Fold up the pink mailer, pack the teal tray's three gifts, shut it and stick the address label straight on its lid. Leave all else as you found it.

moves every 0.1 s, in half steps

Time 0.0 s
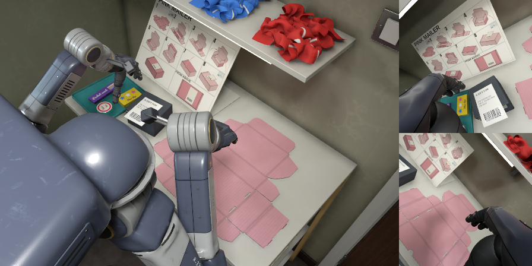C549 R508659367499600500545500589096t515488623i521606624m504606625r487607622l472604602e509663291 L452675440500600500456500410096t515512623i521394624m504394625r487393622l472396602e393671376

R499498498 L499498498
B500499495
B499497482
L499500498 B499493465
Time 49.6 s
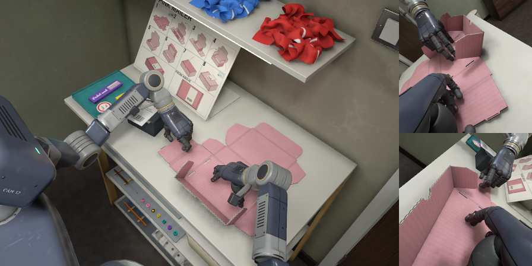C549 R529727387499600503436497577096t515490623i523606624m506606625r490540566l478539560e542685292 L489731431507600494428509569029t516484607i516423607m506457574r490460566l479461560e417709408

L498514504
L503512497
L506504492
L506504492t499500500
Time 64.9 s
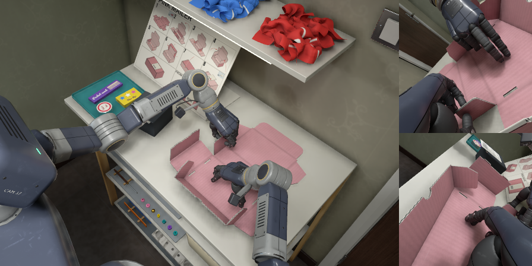C549 R529727387499600503436498577096t516490622i523606624m506607625r490540566l478539560e542685292 L527723430516599504428509569003t518467607i518441609m506457574r490460566l478461560e440692410

Lt500496500i501506500
Rm498491503 Li501506500
Lt500502499i501506499
Lt500500498i500502498
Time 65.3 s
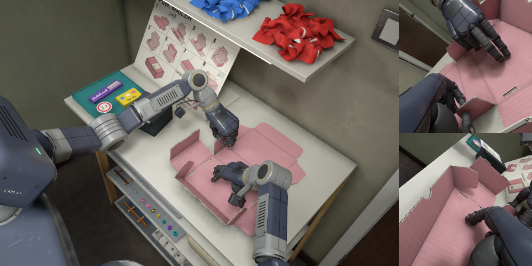C549 R529727387499600503436498577096t516490622i523606624m506607625r490540566l478539560e542685292 L527723430516599504428509569000t518466606i519448608m506457574r490460566l478461560e440692410

Lt501495497i501504496m500500498r500500498l501500498
Lt501487494i502510493m500500497r500500497
Rm498490503 Lt502485492i503512492m500500497r500500497l501499497
Lt501490495i501508496m500500497r500500497
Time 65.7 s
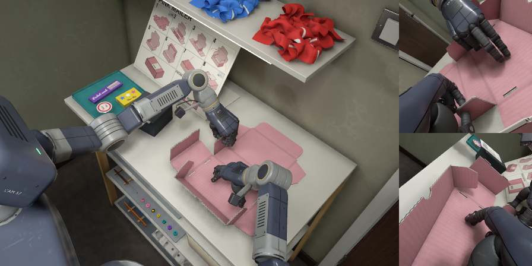C549 R529727387499600503436498577096t516490622i523606624m506607625r490540566l478539560e542685292 L527723430516599504428509569000t518464605i519449606m506456572r490460563l479460557e440692410

L496498498502502499500m500500497r500500497l501500498
Rm497490503 L493494495505502496500m500500497r500500497l500500498e484510503
L489490491505500493500t501489495i501509495m500500497r500500497l500500498
L484488485505500493500t501488494i501510494m500500497l500500498
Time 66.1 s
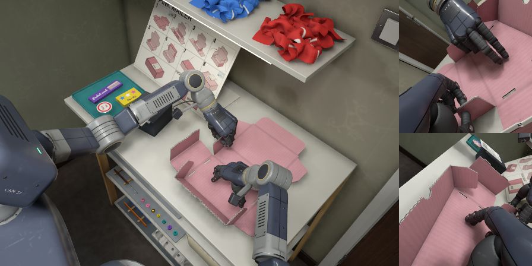C549 R529727387499600503436497577096t516490622i523606624m507607625r490540566l478539560e542684292 L526721429520598507429509570000t517463606i520449607m506456568r490460560l479460554e437694411

L479488481508500494500t502486493i502512492m500500497r500499497l500499498
L478490477509500492500t502485491i503514490m500500497l500499498
Rm497489503 L474494475509500489500t503485491m500500497l500499498
L471498472509500489500t504484490i504515489r500499498
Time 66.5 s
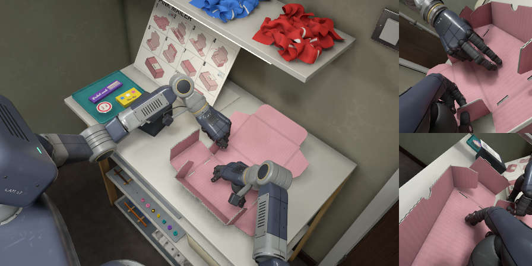C549 R529727387499600503436497577096t516490622i523606624m506607625r490540566l478539560e542684292 L522719424527595514430510570000t516463606i519449608m506456564r490459557l478459552e431702409

L471504472508500494500m500499498l500499499
L474510472506500495500
L475516477506502495500r499498499
L478520477505502496500
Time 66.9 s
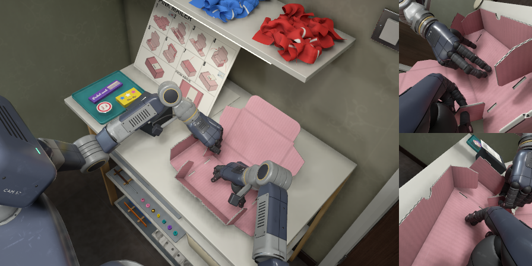C549 R529727386499600503436497577096t516490622i523606624m506607625r490540566l478539560e542684292 L516720419532593519430510571000t516463606i519449608m506455563r490457556l478458551e424710404

L480522480505500496500
L484524485505500496500
L487524488503500497500
L489524491503500497500
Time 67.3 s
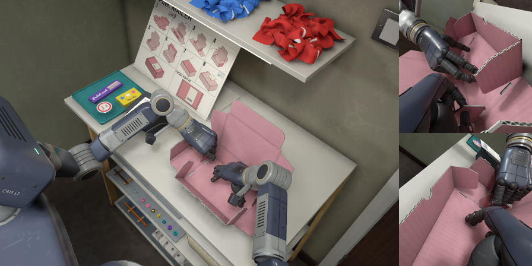C549 R529727387499600503436497577096t516490622i523606624m506607625r490540566l478539560e542685292 L513723416535591522430510571000t516463606i519449608m506455563r490457556l478458551e420715400

Rm498489503 L492522494
L496520495503500500500
L499518498
Rt501502501 L500512500
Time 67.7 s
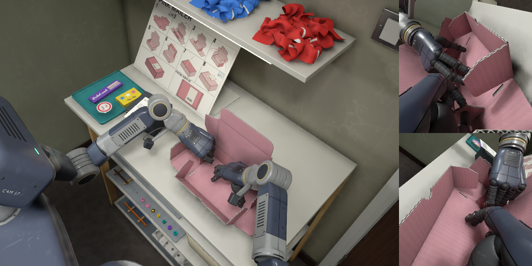C549 R529727387499600503436497577096t518490622i523606624m504607625r490540566l478539560e542684292 L512725415536590524430509571000t517463606i519449608m506455563r490457556l478458551e417717398

Rm500489503
Lt504485492i504516488
Rt500503501m501489503
hold
Rt499503501m502490503
hold
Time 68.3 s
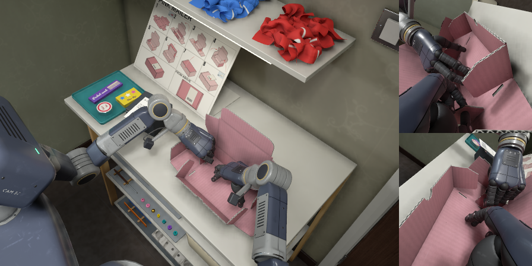C549 R529727387499600503437497578096t518490623i523606624m505606625r490540566l478539560e542684292 L512725415536590524430509571000t516463606i519449608m506455563r490457556l478458551e417717398

hold
R499516493m502490503 L500510500
R498498491 L498514501
R492462488t499501500m503489502 L498516501
R486426483495500497500t498498500e516456497 L498518501
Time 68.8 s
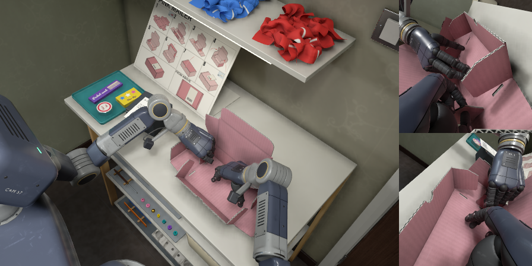C549 R529724385500600500437500577094t517493623i523606624m507598628r490540566l478539560e543683292 L512725415537590524431509571000t516463606i519449608m506455562r490457556l478458551e417717398

R483412480499510498500t498496500m500505498e517454483 L497522503
R485420476501520502500t499497500m499509498e512466468 L497524503
R491444474505536503500t500498500m499509498 Lt503484491i503515489
R496466474510552502500
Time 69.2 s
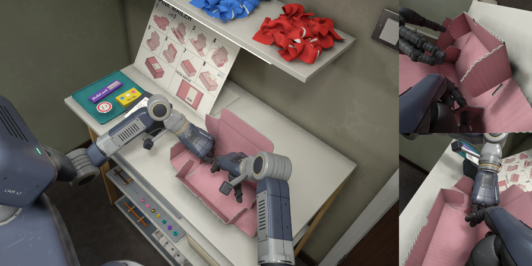C549 R526707380500600502450498587096t515489623i523606624m507605626r490540566l478539560e546675284 L512725415537590524431510571000t516463605i519449608m506455562r490457556l478458551e417717397

R498476473511558504500t500499500
R498476473511558504500
R499478474511558504500e494492450
R498482476511560504500
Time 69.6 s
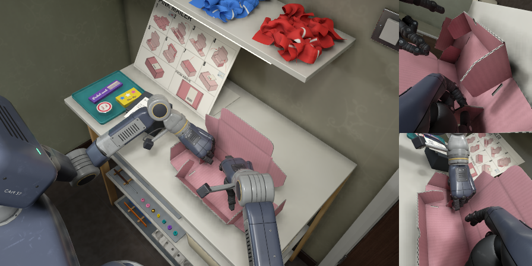C549 R526702374501599511493489599096t515488623i523606624m506606626r490540566l478539560e544675271 L512725415537590524430509571000t516462605i520449608m506454562r490457556l478458551e417717397

R500492476511560501500
R503504476509560498500
R505510478509560495500
R506512479509560495500
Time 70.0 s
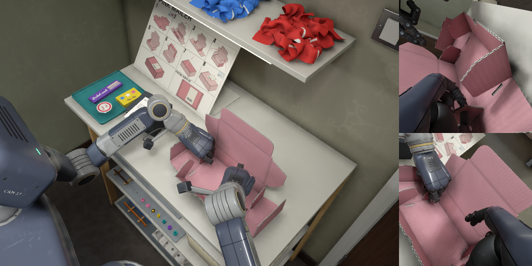C549 R527702369509598517537481591096t515488623i523606624m506606626r490540566l478539560e543678267 L512725415537590524430509571000t516462605i520449608m506454562r490457556l478458551e417717397

R506514479509560495500
R507516481510558494500e500522543
R505528485509552495500e498522544
R507542489506542495500
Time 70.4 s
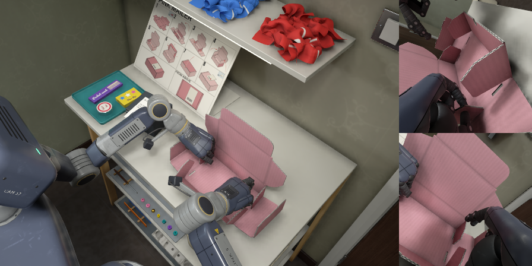C549 R529706364520596519571473565096t515488623i523606624m506606626r490540566l478539560e542684274 L512725415537590524430509571000t516462605i520449608m506454562r490457556l478458551e417717398

R506550495502526496500
R505550503
R514532517495502504500
R526508528492500509500e507490515
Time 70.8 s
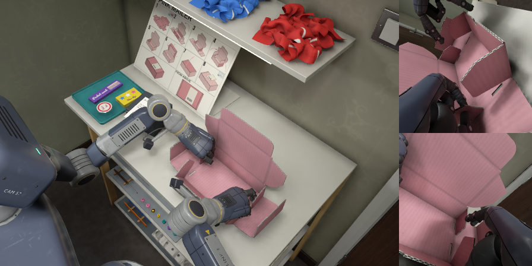C549 R531715365523596516578472556096t515488623i523606624m506606626r490540566l478539560e540689277 L512725415537590524430509571000t516462605i520449608m506454562r490457556l478458551e417717397

R529498533492500512500e511482522
R527496532493500511500
R523498527494500508500
R521498521494500508500t501502501
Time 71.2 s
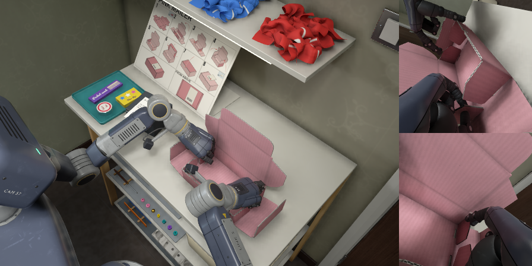C549 R537715371514598510580482558096t515486622i523606624m506606626r490540566l478539560e542686282 L512725415537590524430509571000t516462605i520449608m506454562r490457556l478458551e417717398

R513502515495500507500
R504506507497500505500t501503501
R498510501
R497516500t501504502
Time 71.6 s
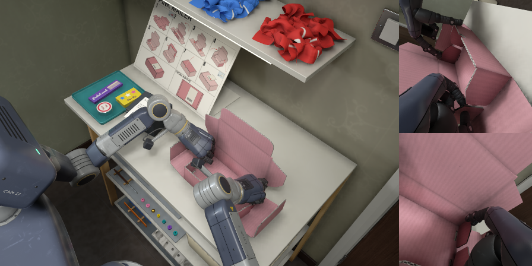C549 R538715373511599508580487558096t514486622i523606624m506607625r490540566l478539560e542686283 L512725415537590524430509571000t516462605i520449608m506454562r490457556l478458551e417717397

R496522498
R496526498t502504502
R497526500m500497501
hold
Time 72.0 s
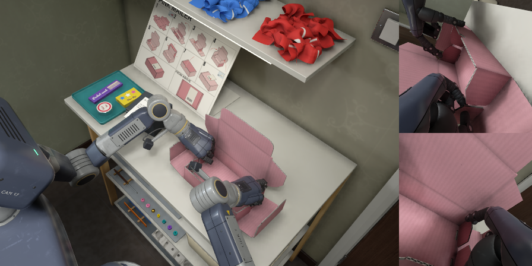C549 R538716372513599510580484558096t515488623i523606624m506610623r490540566l478539560e541687282 L512725415537590524430509571000t516462605i520449608m506454562r490457556l478458551e417717398

Rm501494503
hold
Rm501493504 Lt503488494i502512492
R500524500m501492503 L498516501498500501500t501496498i501504498
R500526500m501492503 L500510500t500501500i500499500m500500501
Rm501491503 L500504500t500502500i500498500
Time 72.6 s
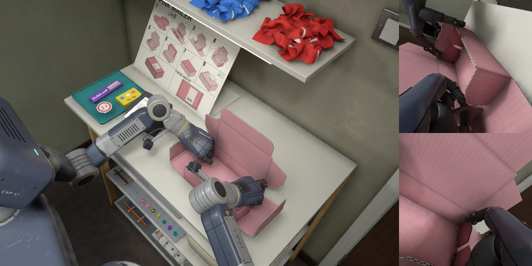C549 R538716372514598510580483558096t515488623i523606624m506609624r490540566l478539560e541687282 L512725415537590524430510571000t516463605i520449608m506454562r490457556l478458551e417717397

L500496500500500500500t500504500i499496500
Rm501490504 L497486497t500505500i499496500
L490476495t500508500i498487500m500501505r500502504l501502502
Rm501490504 L485462495496500501500t501507501m500502507r500501504l500501503
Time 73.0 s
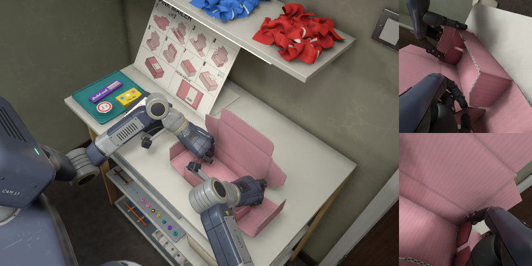C549 R538716373514598511580482558096t515487623i523606624m506609625r490540566l478539560e541687282 L511722414537590524430509571005t516468605i519442608m506455564r490457556l478459551e417717398

Rm501489503 L479450494488502505500t502504501m500502507r500502507l501502506
L477444501476504512500m500500505r500500504
L477446507465504517500m500500504r500500504l500500502
Rm500488503 L477444510460504518500m500500503r500500502l500500502
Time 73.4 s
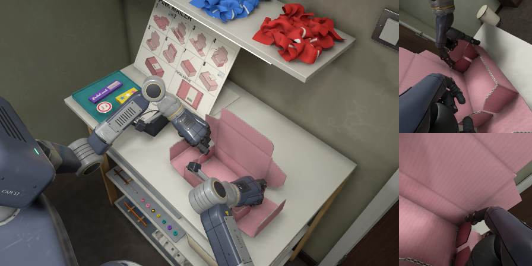C549 R538716373514598511580482558096t515487623i523606624m507608625r490540566l478539560e541687282 L505710414530595508431516570012t518472606i518434608m506456572r490459563l478461557e421711404

L477446510462504517500r500500502
Rt502504501m500488503 L481456508468504514500m500500501l501501502
L487470506478504511500r500501501
Rm500487503 L494486502490502506500r500501501
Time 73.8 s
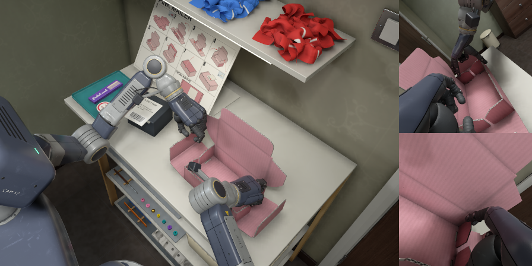C549 R538716373515598511580482558096t515488623i523606624m506608625r490540566l478539560e541687282 L500700414520597484431526567012t518472606i518434608m506456574r490459565l479461559e425704410

Rt502504501 L500496500497500503500l500500501
hold
Rm501487503
hold
